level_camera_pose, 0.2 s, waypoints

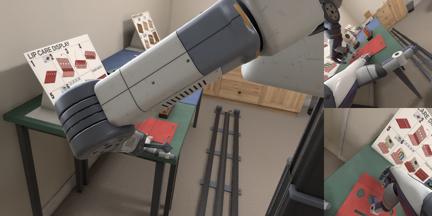R -110 535 884, 0 100 0, -96 0 27, 34, tips 15 13 110, 15 80 111, 6 44 74, -10 40 66, -21 39 60. L -10 583 702, 4 99 14, -13 14 -98, 96, tips 123 -21 42, 27 -146 93, 4 -159 94, -18 -149 93, -38 -123 85. Base. Camera 1350, 5 46 89, 99 -10 0
R472634471500600500404500527034t500500500i500500500m500500500r500500500l500500500 L497646425504599514487514402096t500500500i500500500m500500500r500500500l500500500 B500500500

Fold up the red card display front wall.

R472634472500600500404500527034m500500501r500500499l500500499 L497649424504600505488505401096t500500501i503510511m498509512r499511512
